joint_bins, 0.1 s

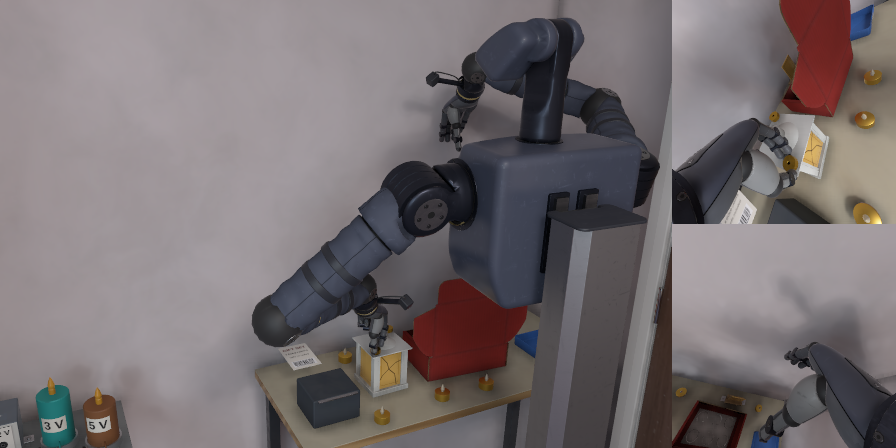R joints 106 35 -79 104 71 -100 76, 550 -123 1378, 0 0 -100, 98 -20 0, 96, tips 15 -12 123, 21 106 124, 4 106 125, -13 107 122, -28 104 102. L joints 15 48 -55 114 26 -48 20, 401 142 924, 0 1 -100, -77 63 0, 23, tips 16 -28 124, 23 -66 125, 5 -67 125, -10 -43 56, -22 -42 51. Torso joints 899. Camera -878 737 1721, 88 -34 -33, -36 -93 0

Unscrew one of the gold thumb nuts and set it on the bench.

128 128 128 128 128 128 128 255 128 128 128 128 128 128 128 128 128 128 128 128 128 128 128 147 132 112 120 168 135 82 67 128 128 128 128 127 128 128 128 128 128 128 130 128 128 128 128
